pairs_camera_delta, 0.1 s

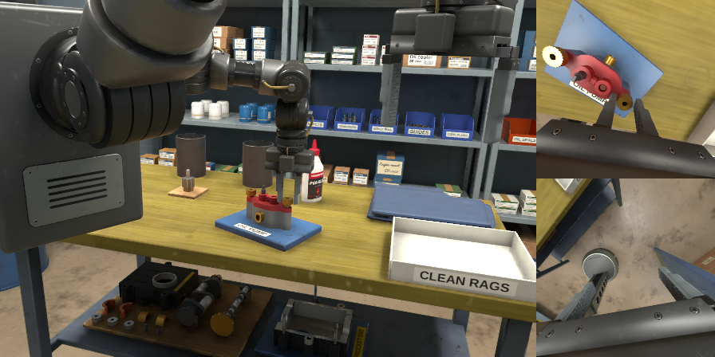R 189 -62 504, -3 96 28, 71 22 -67, 110. L 49 48 1101, -3 96 28, 96 10 -25, 30. Camera 1422, 3 -96 -28

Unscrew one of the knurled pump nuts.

R: position x=-1 y=+0 z=+0 | L: position x=+0 y=+0 z=+0 rotation rx=-0.1 ry=+0.1 rz=-0.1 grip=+10
